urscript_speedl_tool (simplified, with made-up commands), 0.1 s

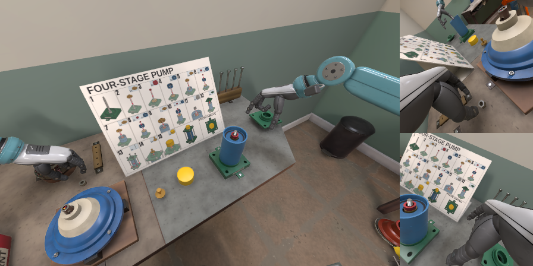R 208 341 406, -28 94 -20, -59 0 80, 60, tips 16 -4 125, 15 98 126, 6 44 74. L -390 421 235, 0 100 0, -88 0 -48, 18, tips 15 -24 124, 16 -71 125, 6 -43 74. Base. Camera 482, 0 72 70, 100 0 0

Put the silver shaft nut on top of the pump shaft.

right: speedl(in_tool([0.000, 0.000, 0.000, 0.00, 0.00, 0.00]), a=5)
right: rq_move(98)
right: set_thumb([0.000, 0.000, 0.000])
right: set_index([0.000, 0.000, 0.000])
right: set_middle([0.000, 0.000, 0.000])
left: speedl(in_tool([0.007, -0.001, 0.061, 0.00, 0.00, 0.00]), a=5)
left: rq_move(206)
left: set_thumb([0.000, 0.000, 0.000])
left: set_index([0.000, 0.000, 0.000])
left: set_middle([0.000, 0.000, 0.000])
set_base([0.000, 0.000, 0.00])
